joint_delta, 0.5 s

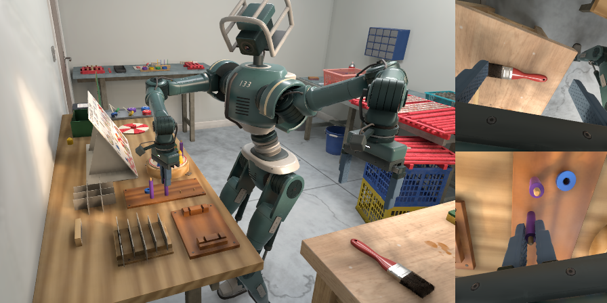R joints 88 2 -99 81 -91 81 -112, 438 66 66, 1 0 -100, 19 -98 1, 13. L joints 40 125 -47 81 -64 92 147, 197 670 285, 0 0 -100, 0 -100 0, 110. Torso joints 412. Base. Camera 776 1058 642, -47 -79 -40, -87 50 3

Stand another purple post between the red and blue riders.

R544615525606527533486487 B500500500
